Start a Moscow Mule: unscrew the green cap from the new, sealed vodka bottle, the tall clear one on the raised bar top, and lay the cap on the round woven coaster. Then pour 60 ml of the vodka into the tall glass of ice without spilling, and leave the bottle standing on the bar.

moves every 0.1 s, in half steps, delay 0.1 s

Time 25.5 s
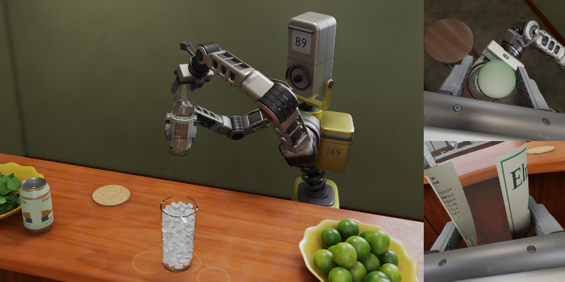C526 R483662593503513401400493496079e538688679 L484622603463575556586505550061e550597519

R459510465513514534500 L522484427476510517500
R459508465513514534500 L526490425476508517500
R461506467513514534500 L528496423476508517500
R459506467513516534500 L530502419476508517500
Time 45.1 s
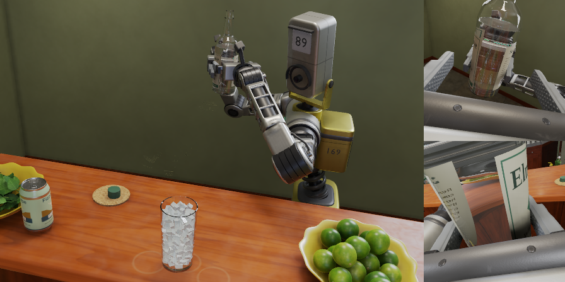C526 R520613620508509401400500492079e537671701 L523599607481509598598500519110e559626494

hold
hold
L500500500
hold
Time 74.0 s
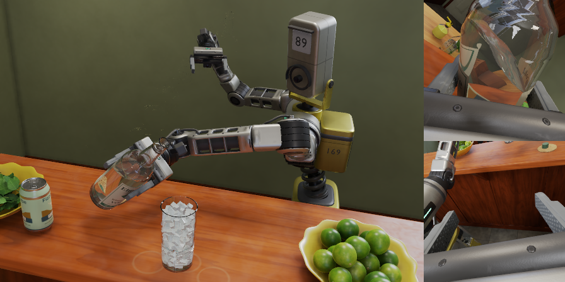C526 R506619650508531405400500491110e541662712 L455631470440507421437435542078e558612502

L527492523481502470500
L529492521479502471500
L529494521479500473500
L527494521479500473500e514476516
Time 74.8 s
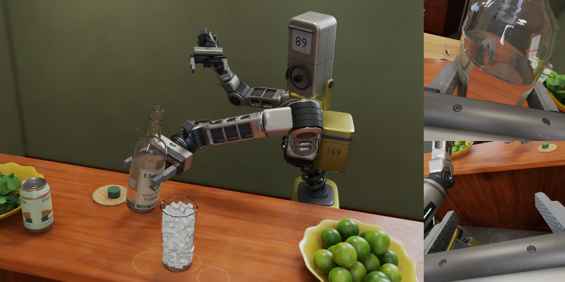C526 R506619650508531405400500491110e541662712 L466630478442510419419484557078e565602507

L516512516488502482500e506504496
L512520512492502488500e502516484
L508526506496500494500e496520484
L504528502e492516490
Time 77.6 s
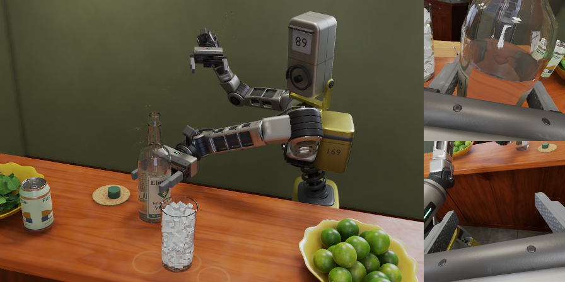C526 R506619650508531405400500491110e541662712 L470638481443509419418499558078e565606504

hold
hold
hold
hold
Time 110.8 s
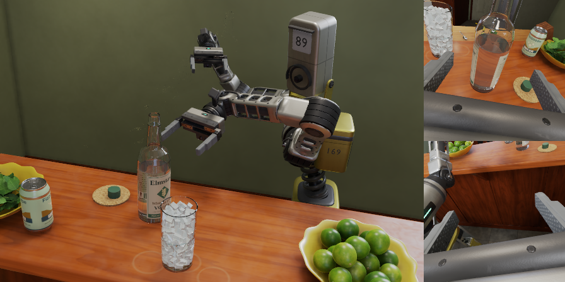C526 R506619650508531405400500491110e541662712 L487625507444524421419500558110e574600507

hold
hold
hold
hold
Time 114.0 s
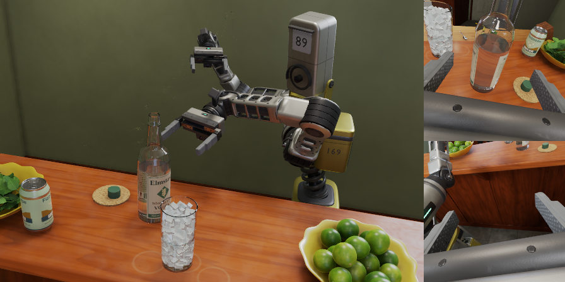C526 R506619650508531405400500491110e541662712 L487625507444524421419500558110e574600507

hold
hold
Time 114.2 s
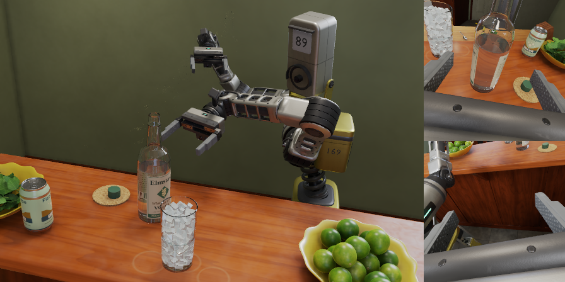C526 R506619650508531405400500491110e541662712 L487625507444524421419500558110e574600507

hold
hold
hold
hold
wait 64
done
